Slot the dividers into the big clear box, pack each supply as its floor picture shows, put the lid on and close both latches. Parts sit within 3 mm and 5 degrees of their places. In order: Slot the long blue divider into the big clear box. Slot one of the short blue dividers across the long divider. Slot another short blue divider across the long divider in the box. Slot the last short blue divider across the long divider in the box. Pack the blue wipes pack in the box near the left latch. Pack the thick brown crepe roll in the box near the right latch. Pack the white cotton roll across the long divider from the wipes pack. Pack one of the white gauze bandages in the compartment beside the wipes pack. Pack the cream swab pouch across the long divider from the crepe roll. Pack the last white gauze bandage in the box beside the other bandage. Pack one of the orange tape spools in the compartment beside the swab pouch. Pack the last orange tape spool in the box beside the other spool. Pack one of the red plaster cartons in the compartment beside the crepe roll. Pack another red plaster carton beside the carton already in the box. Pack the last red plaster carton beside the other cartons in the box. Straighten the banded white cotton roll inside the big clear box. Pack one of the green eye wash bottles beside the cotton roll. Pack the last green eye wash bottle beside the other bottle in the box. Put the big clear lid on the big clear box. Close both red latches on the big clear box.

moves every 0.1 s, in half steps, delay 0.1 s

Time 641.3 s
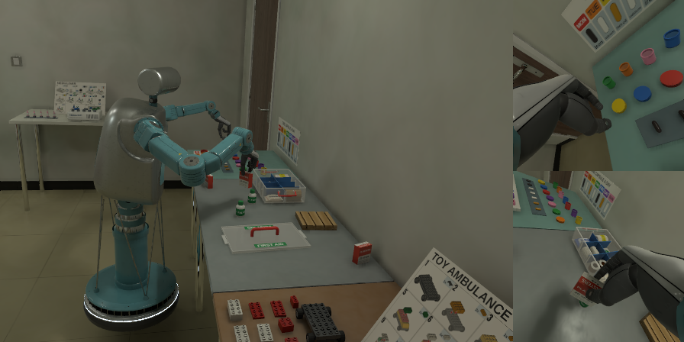C518 R501639687484598515570500571011t515529625i516566626m506543567e451616608 L456650898500600500409500459012t515472624i515434626m506457574e376610847

R582482559499532497500
R582486559499534497500
R583490561501534498500
R583496561501534498500
R583498560501534498500
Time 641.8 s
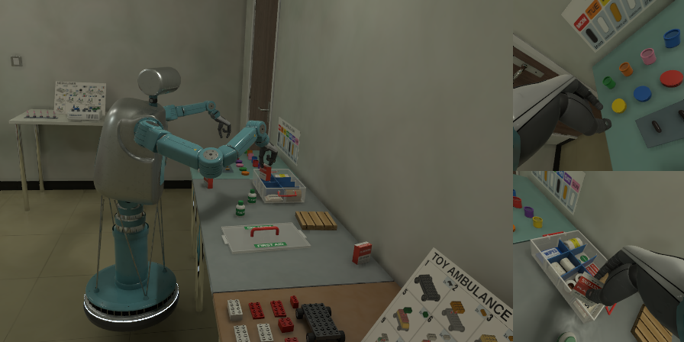C518 R525635705490598519590501544011t515529625i516566626m506543567e465614629 L456650898500600500409500459012t515472624i515434626m506457574e376610847

R582502559499532497500
R578506558499530497500
R564512547499526497500
R546516532501520498500
R528516518501512498500
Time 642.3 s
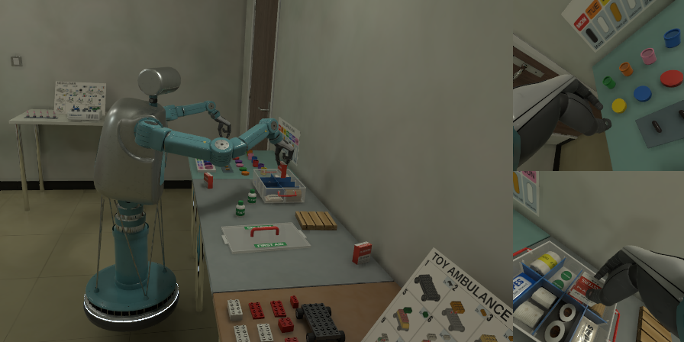C518 R541637717495598520597501523011t515529625i516566626m506543567e470610651 L456650898500600500409500459012t515472624i515434626m506457574e376610847

hold
hold
hold
R499516497501502498500
R497530497
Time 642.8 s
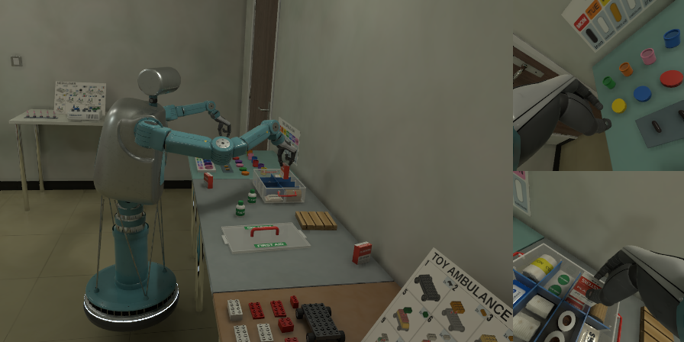C518 R542639717496598520598499521011t515529625i516566626m506543567e470610652 L456650898500600500409500459012t515472624i515434626m506457574e376610847

R497540497501502498500
R499540497e497518489
R498542499e496516492
R500544500e495518496
R500542500
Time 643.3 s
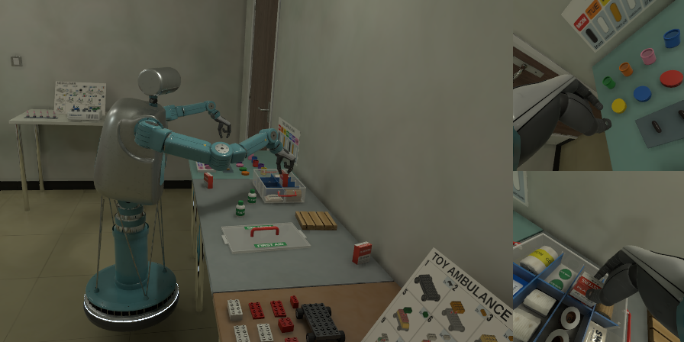C518 R542651717497598521598498520011t515529625i516566626m506543567e469616650 L456650898500600500409500459012t515472624i515434626m506457574e376610847

R500542500
R500534500
R500528500
R500522500
R500518500
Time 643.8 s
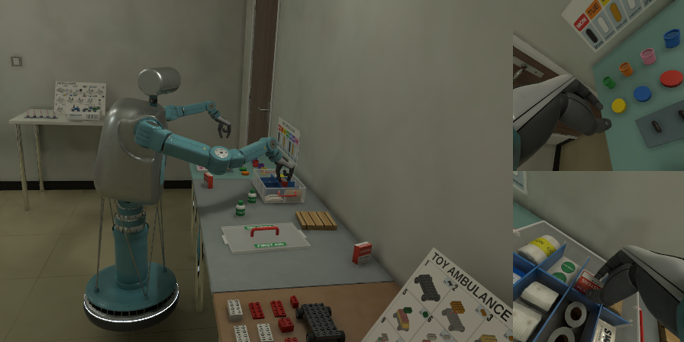C518 R542658717497598521598499520011t515529625i516566626m506543567e468620650 L456650898500600500409500459012t515472624i515434626m506457574e376610847

hold
R500504500
R500500500
hold
Rt501504499i500496499
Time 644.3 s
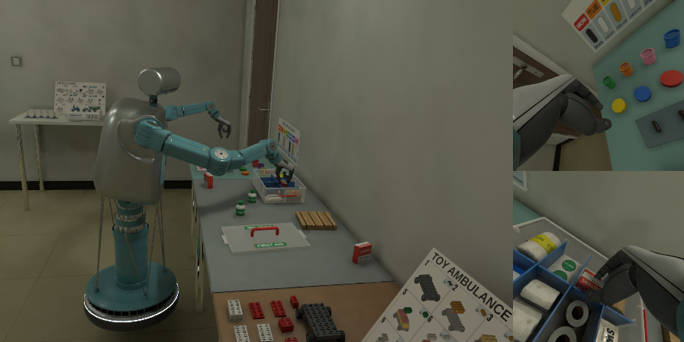C518 R542660717497598521598499520011t515529625i516566626m506543567e468621650 L456650898500600500409500459012t515472624i515434626m506457574e376610847

Rt500501500i500499500
Rt500499500i500501500
Rt500499500i500501500
Rt500498500i500502500
Rt500497500i500503500
Rt500496500i500504500m500500501
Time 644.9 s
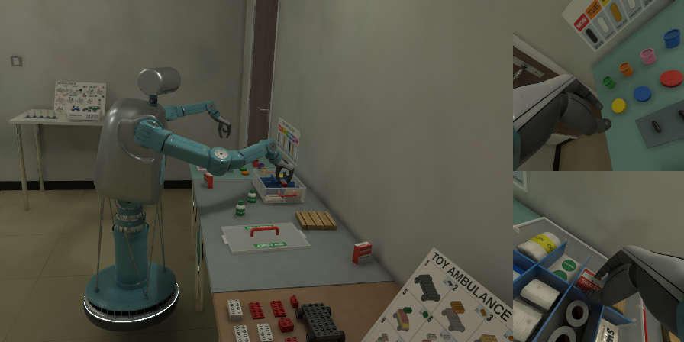C518 R542660717497598521598499520015t515526625i515568626m506543567e468621650 L456650898500600500409500459012t515472624i515434626m506457574e376610847

Rm500499503
Ri500501500m500500505
Rm500500505
R500498500m500500502
R500490500m500500502
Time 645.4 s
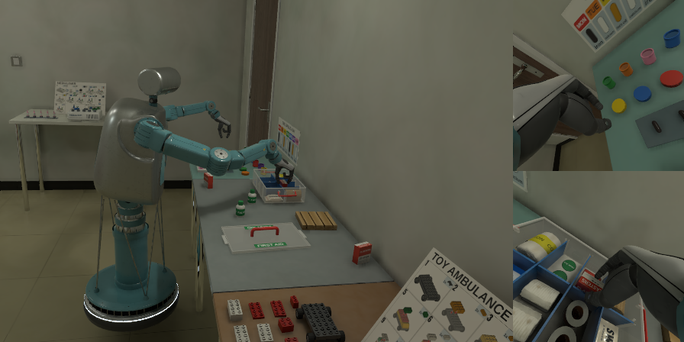C518 R542660717497598521598499520019t515523625i515571626m506543572e468621650 L456650898500600500409500459012t515472624i515434626m506457574e376610847

R500480500m500501502
R500468500
R500462500
R500464500
R500474500
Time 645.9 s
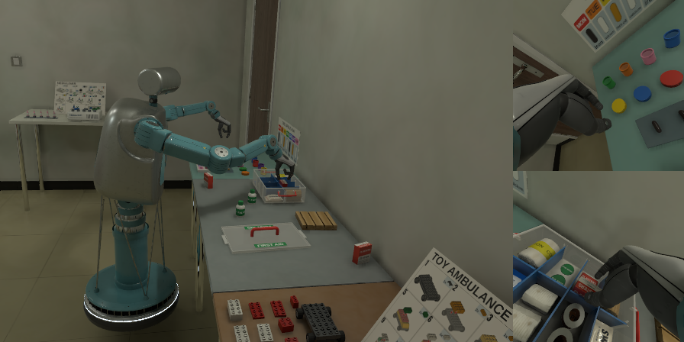C518 R542653717497598521598498520019t515523625i515571626m507544574e468617650 L456650898500600500409500459012t515472624i515434626m506457574e376610847

R500486500
hold
hold
hold
B500497502
B500489507
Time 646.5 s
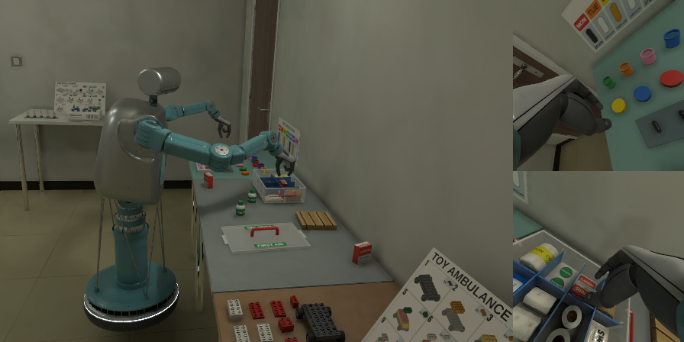C518 R542650717497598521598499520019t515523625i515571626m507544574e469616650 L456650898500600500409500459012t515472624i515434626m506457574e376610847

B501479515
B502468523
R501500498 B503458530
B503449535
B503443540
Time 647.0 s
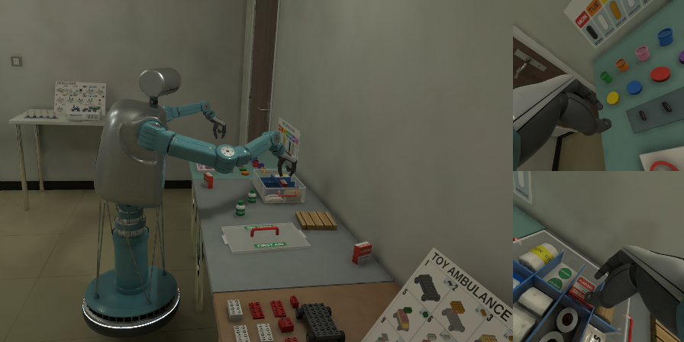C518 R546650716495598520596499529019t515523625i515571626m507544574e479616643 L443650888500600500413500450012t515472624i515434626m506457574e368610830

B504439544
B505436546
B505435546
B505436545
B505439543
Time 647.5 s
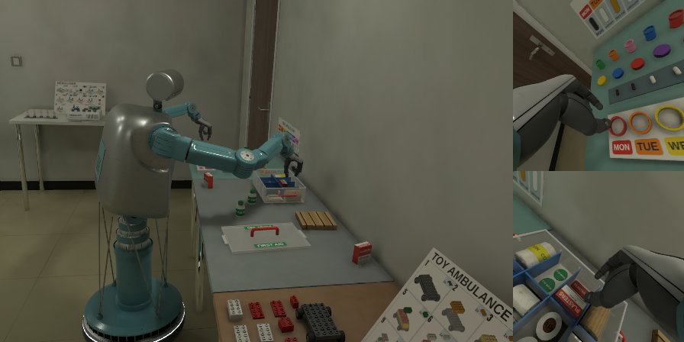C518 R552650715492598519590499544019t515523625i515571626m507544574e500616631 L424650869500600500422500437012t515472624i515434626m506457574e358610796

B504445540
B503452535
B502459529
B502468522
B501479515
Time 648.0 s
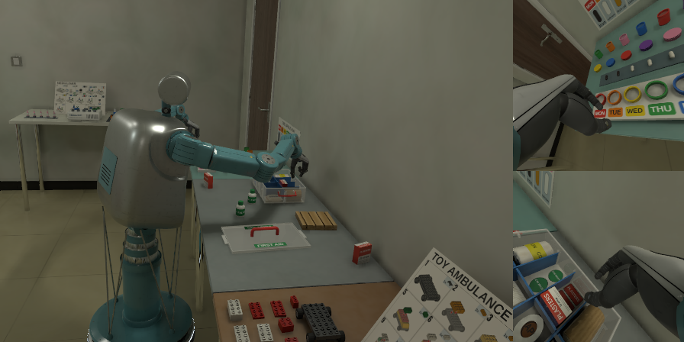C518 R558650715490598518583499556019t515523625i515571626m507544574e517616625 L410650850500600500431501427012t515472624i515434626m506457574e355610771

B500491507
hold
hold
hold
hold
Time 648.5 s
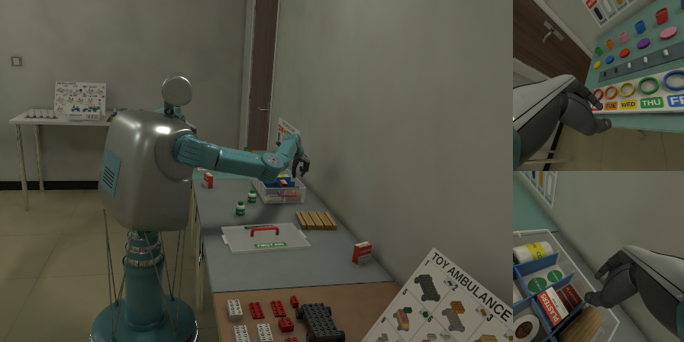C518 R559650716489598518582499557019t515523625i515571626m507544574e518616625 L408650847500600500433500426012t515472624i515434626m506457574e355610769

hold
hold
R506500477498500499500t500497500i500502500
R514500452495500496500t500492500i500508500
R520500427493502496500t500487500i499513500
R524500411491502495500t500483500i499516500
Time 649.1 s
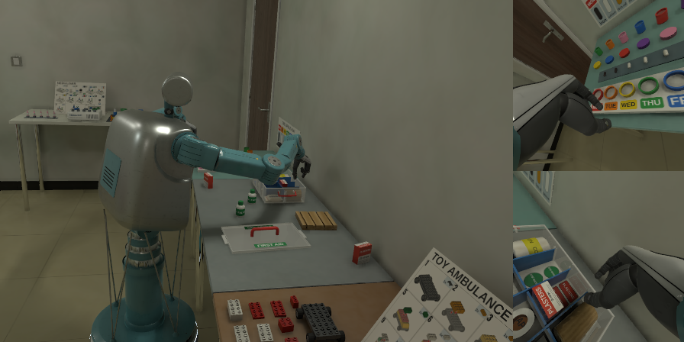C518 R562650706492598515582498557030t515516625i515578626m506544574e520617618 L408650847500600500433500426012t515472624i515434626m506457574e355610769

R527500401489502494500i500512499
R527500399489500494500
R527500399489500494500e507490422
R527500399489502494500
R527498401489502494500
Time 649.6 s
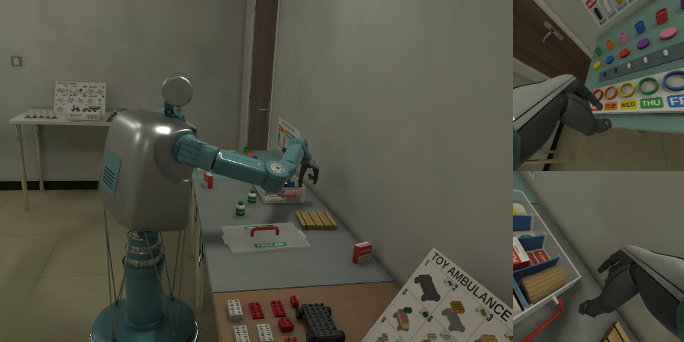C518 R568650682497600507583499556048t515503625i515590625m506544574e522617596 L408650847500600500433500426012t515472624i515434626m506457574e355610769

R527500401487502494500
R529500400487502494500
R529500400489502494500
R527500401489500494500
R527500401489500494500
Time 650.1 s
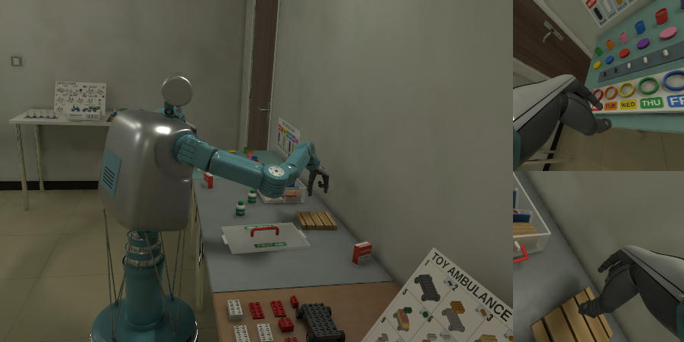C518 R576650655503600497584499555049t515503625i515590625m506544574e520614578 L408650847500600500433500426012t515472624i515434626m506457574e355610769

R527500399489502494500
R527500399489502494500
R527500401489502494500e478476446
R527500399489502494500
R527500399489502494500
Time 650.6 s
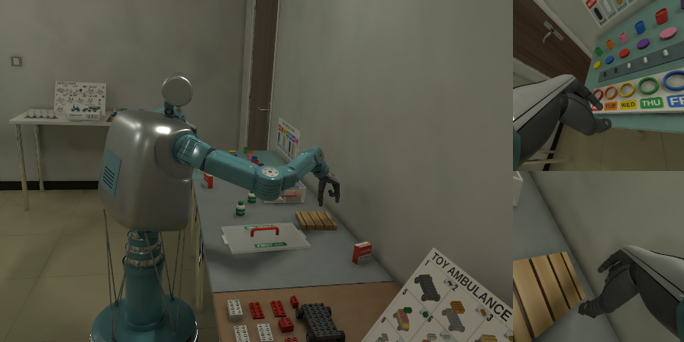C518 R584650628509599487584500554049t515503625i515590625m506544574e514609563 L408650847500600500433500426012t515472624i515434626m506457574e355610769

R529500400489502494500
R529500400489502494500
R527500399490502492500
R525500401490502492500
R527500399489502494500
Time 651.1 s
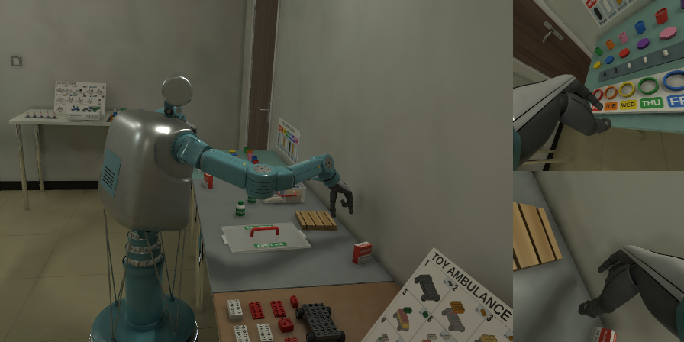C518 R591650601514596478585500552049t515503625i515590625m506544574e507605552 L408650847500600500433500426012t515472624i515434626m506457574e355610769

R527502399487502494500
R529500402489502494500
R525500405489500494500
R525500411490500492500
R520500429492502493500
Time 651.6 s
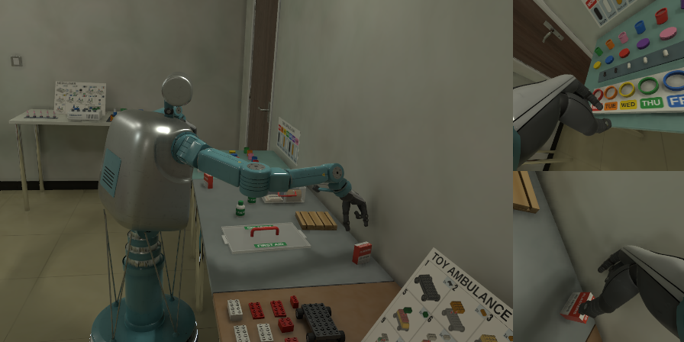C518 R599650572520592467586500552049t515503625i515590625m506544574e503603548 L408650847500600500433500426012t515472624i515434626m506457574e355610769

R512500451495502496500
R506500477
hold
hold
hold
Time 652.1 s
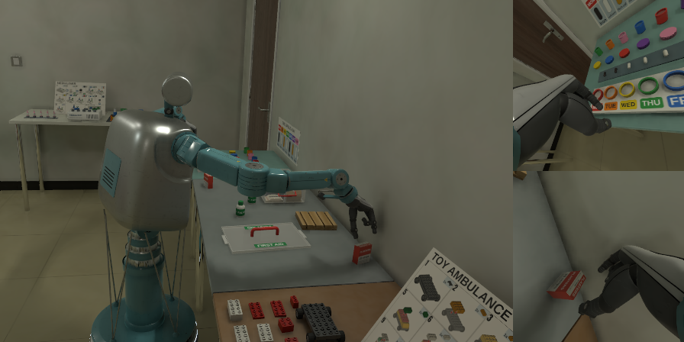C518 R601650565521591465586500551049t515503625i515590625m506544574e503602547 L408650847500600500433500426012t515472624i515434626m506457574e355610769

hold
hold
R499500502
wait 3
R502518501
R503538503
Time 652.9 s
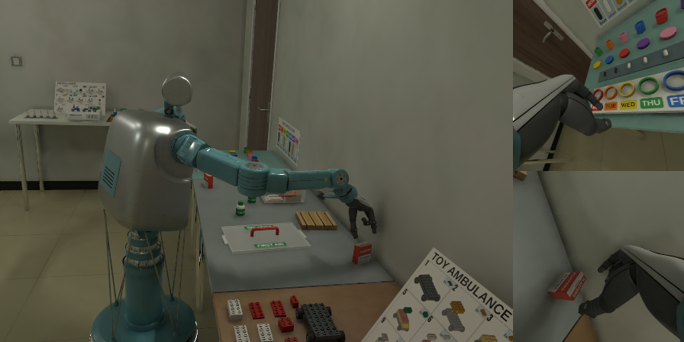C518 R601650566521591465586499551049t515503625i515590625m506544574e503602547 L408650847500600500433500426012t515472624i515434626m506457574e355610769

R501544503
R500540500
R500530500
R500524500
R500514500
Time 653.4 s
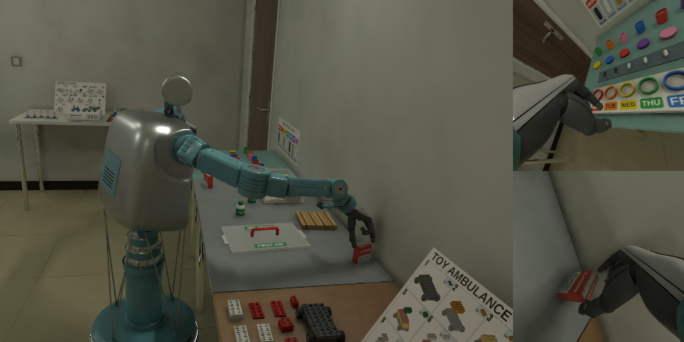C518 R602660566521591465586500551049t515503625i515590625m506544574e504605548 L408650847500600500433500426012t515472624i515434626m506457574e355610769

hold
R500500500
hold
Rt500501500i500496500
Rt500507500i500490500
Rt500511500i500487500
Rt500510500i500494500
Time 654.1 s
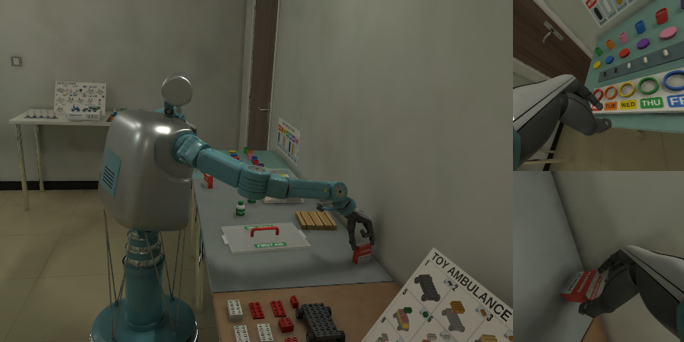C518 R601661566521591465586500551042t515507625i515583625m506544574e504605548 L408650847500600500433500426012t515472624i515434626m506457574e355610769

Rt500503500i500499500
Rt501500500i500496500m500500499
R500498500t501501500i501494500m500500497
R499484504t500503500i500493500
R496470511500496500500t500505500m500500497
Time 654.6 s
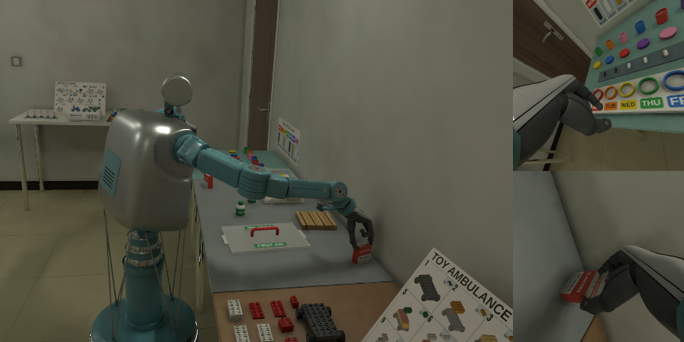C518 R601659566521591465586500551037t515509625i515579625m507544572e504605548 L408650847500600500433500426012t515472624i515434626m506457574e355610769

R485460537500488500500m500500497
R477458564500482500500t500506500m500500497
R470464585499480502500m500500497
R468470595499478502500
R467474599500476500500
